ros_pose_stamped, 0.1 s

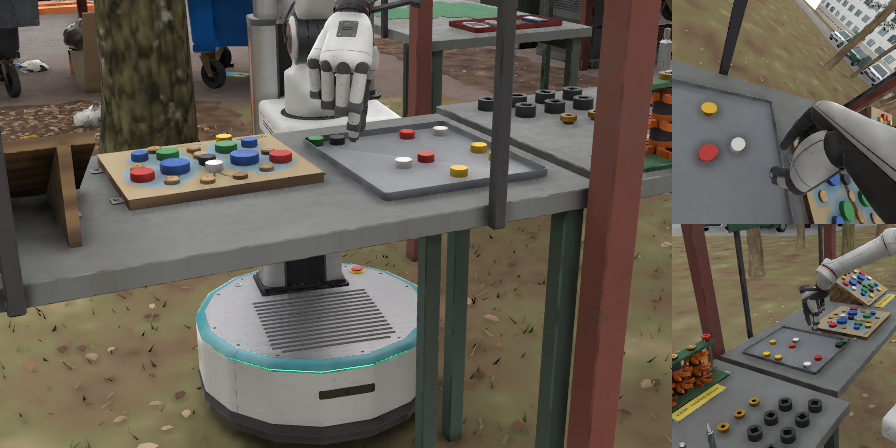R 663 -74 76, -1 0 -100, 90 -44 -1, 21, tips 21 37 176, 21 96 178, 9 62 105, -14 57 93, -31 55 85. Camera 2175 -516 483, -90 24 -35, 26 97 -1
pose: {position: {x: 0.6629, y: -0.0739, z: 0.0756}, orientation: {x: -0.847, y: -0.531, z: 0.003, w: 0.001}}
gripper: {position: 0.0207}
thumb: {thumb_x: 0.0211, thumb_y: 0.0372, thumb_z: 0.1764}
index: {index_x: 0.0213, index_y: 0.0963, index_z: 0.1783}
middle: {middle_x: 0.0091, middle_y: 0.0619, middle_z: 0.1049}
ring: {ring_x: -0.0140, ring_y: 0.0575, ring_z: 0.0931}
little: {little_x: -0.0307, little_y: 0.0554, little_z: 0.0846}

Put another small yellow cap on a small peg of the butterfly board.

pose: {position: {x: 0.6957, y: -0.0295, z: 0.0757}, orientation: {x: -0.847, y: -0.532, z: -0.002, w: 0.002}}
gripper: {position: 0.0203}
thumb: {thumb_x: 0.0214, thumb_y: 0.0373, thumb_z: 0.1764}
index: {index_x: 0.0210, index_y: 0.0956, index_z: 0.1782}
middle: {middle_x: 0.0090, middle_y: 0.0622, middle_z: 0.1053}
ring: {ring_x: -0.0143, ring_y: 0.0577, ring_z: 0.0933}
little: {little_x: -0.0304, little_y: 0.0555, little_z: 0.0847}
